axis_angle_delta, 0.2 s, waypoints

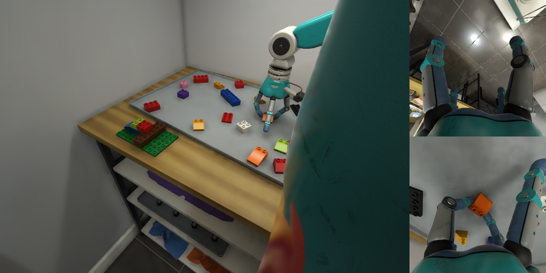R 229 -629 22, 0 -1 -100, 98 22 0, 28, tips 0 -20 123, 95 0 110, 0 21 123, -94 0 110. L 99 518 185, 0 0 -100, 0 -100 0, 126, tips 0 73 123, 73 0 123, 0 -73 123, -73 0 123. Base. Head -58 40. Camera 120 -72 374, 41 -65 -64, -85 -53 0

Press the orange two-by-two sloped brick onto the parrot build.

right position: 0.0 0.0 0.0; gripper: 1.0; thumb: 0.0 2.4 -1.5; index: -0.5 0.0 0.4; middle: 0.0 -3.3 -2.3; ring: 0.5 0.0 0.4
left position: 0.0 0.0 0.0
base: 0.0 0.0 0.0
